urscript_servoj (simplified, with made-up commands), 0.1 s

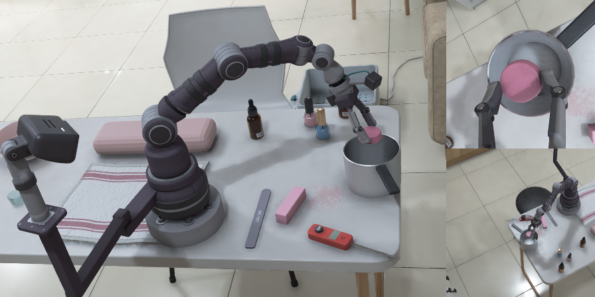R joints -34 52 15 58 31 45 12, 345 228 135, 38 10 -92, 6 -99 -8, 44. Camera 712 -852 908, -46 69 -56, 88 44 -19
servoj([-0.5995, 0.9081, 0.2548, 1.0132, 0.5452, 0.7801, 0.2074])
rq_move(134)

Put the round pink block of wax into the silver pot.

servoj([-0.5946, 0.9168, 0.2614, 1.0251, 0.5408, 0.7603, 0.2130])
rq_move(166)
